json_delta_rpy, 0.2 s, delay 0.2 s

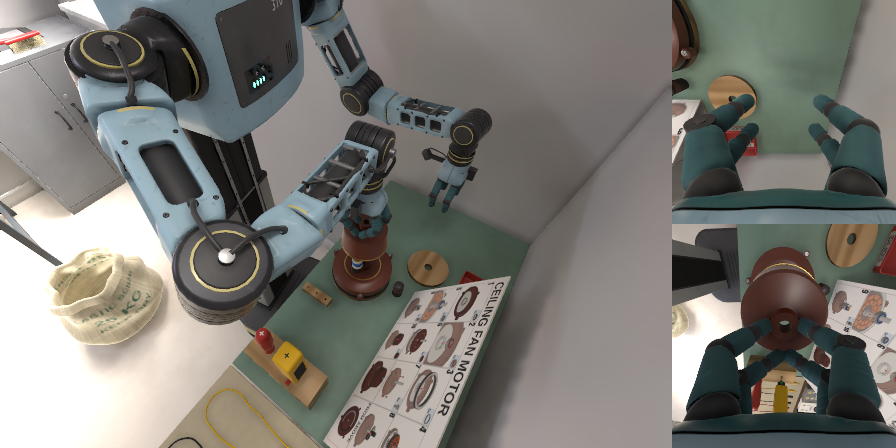R 344 -69 1044, 0 -1 -100, 100 -2 0, 23, tips 18 -19 131, 19 20 131, -19 7 127, -19 -7 127. L 485 190 952, 0 0 -100, 18 98 0, 60, tips 18 38 131, 19 -39 131, -19 -38 131, -19 38 131. Base. Camera 475 -452 1583, -28 54 -79, 90 43 -2

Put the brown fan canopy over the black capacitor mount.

{"right": {"position": {"x": -0.2, "y": -0.8, "z": 0.0}, "grip": 0.07}, "left": {"position": {"x": -0.2, "y": -0.8, "z": 0.3}}}
